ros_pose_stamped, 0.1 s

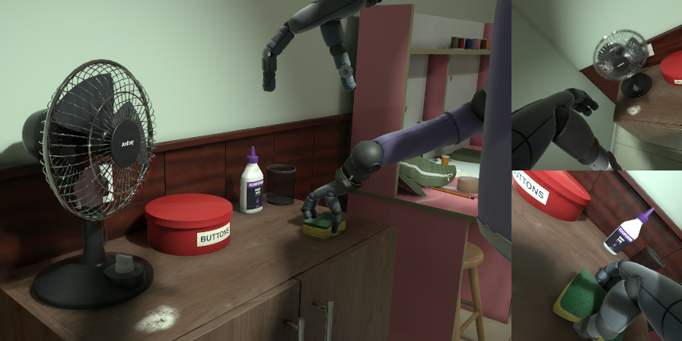R 348 -549 818, -1 0 -100, 71 -71 0, 42, tips 16 7 105, 26 65 107, 7 65 107. L 471 -80 1184, 0 0 -100, -100 0 0, 83, tips 17 11 104, 26 -92 107, 7 -92 107. Camera 573 556 1225, -6 -97 -24, -100 5 2
right_pose: {position: {x: 0.3476, y: -0.5487, z: 0.8183}, orientation: {x: -0.923, y: -0.384, z: 0.004, w: 0.000}}
right_gripper: {position: 0.0424}
right_thumb: {thumb_x: 0.0158, thumb_y: 0.0073, thumb_z: 0.1054}
right_index: {index_x: 0.0263, index_y: 0.0653, index_z: 0.1066}
right_middle: {middle_x: 0.0072, middle_y: 0.0654, middle_z: 0.1066}
left_pose: {position: {x: 0.4706, y: -0.0799, z: 1.1837}, orientation: {x: -0.707, y: 0.707, z: 0.002, w: 0.000}}
left_gripper: {position: 0.0826}
left_thumb: {thumb_x: 0.0167, thumb_y: 0.0108, thumb_z: 0.1042}
left_index: {index_x: 0.0263, index_y: -0.0918, index_z: 0.1066}
left_middle: {middle_x: 0.0072, middle_y: -0.0918, middle_z: 0.1066}

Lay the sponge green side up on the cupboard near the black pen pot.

right_pose: {position: {x: 0.3622, y: -0.5208, z: 0.8176}, orientation: {x: -0.923, y: -0.384, z: 0.003, w: 0.002}}
right_gripper: {position: 0.0282}
right_thumb: {thumb_x: 0.0171, thumb_y: 0.0119, thumb_z: 0.1055}
right_index: {index_x: 0.0263, index_y: 0.0628, index_z: 0.1066}
right_middle: {middle_x: 0.0072, middle_y: 0.0635, middle_z: 0.1063}
left_pose: {position: {x: 0.4707, y: -0.0795, z: 1.1837}, orientation: {x: -0.707, y: 0.707, z: 0.001, w: 0.000}}
